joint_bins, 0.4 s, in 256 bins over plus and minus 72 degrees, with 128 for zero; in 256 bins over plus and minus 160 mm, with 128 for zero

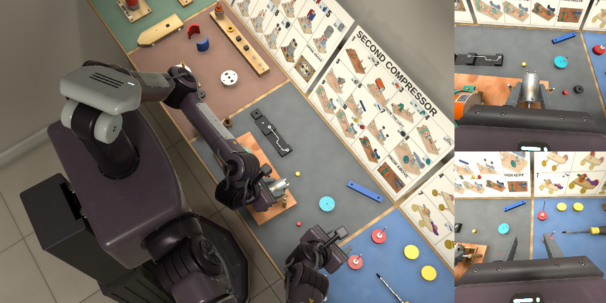R joints 27 89 -65 132 -15 -36 -88, 430 -276 147, 63 11 -77, 17 -98 0, 55. L joints 39 12 -85 101 -68 -90 -27, 379 -53 77, 65 1 -76, 1 -100 0, 35. Torso joints 832. Base. Camera 99 -461 1516, 14 37 -92, 87 -49 -7

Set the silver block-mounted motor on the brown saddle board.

128 128 128 128 128 128 128 128 120 124 139 122 123 125 118 0 128 128 128 128
